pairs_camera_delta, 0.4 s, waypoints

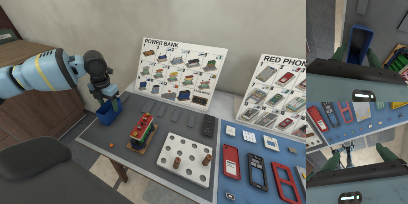R 390 185 150, 0 73 68, 88 32 -34, 110. L -200 20 566, -1 73 68, 92 27 -27, 62. Base. Head 28 43. Camera 466, 0 -73 -68

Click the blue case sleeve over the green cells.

R: position x=+0 y=+0 z=+0 | L: position x=+0 y=+1 z=+1 rotation rx=+0.0 ry=+0.1 rz=+0.0 grip=-23 | base forward=+0 left=+0 turn_left=+0.0
